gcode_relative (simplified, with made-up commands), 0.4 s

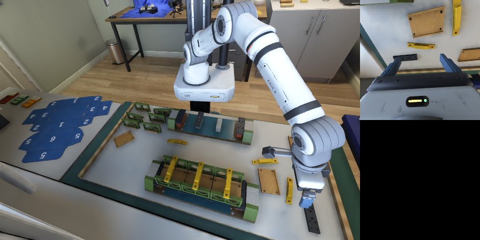R 667 374 82, 1 23 -97, -100 9 1, 105. Camera 926 112 599, -67 -19 -72, -18 98 -10

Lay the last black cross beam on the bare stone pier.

G91 G1 X51.0 Y31.5 Z-22.5 A2.2 B-0.2 C0.3 S105.2
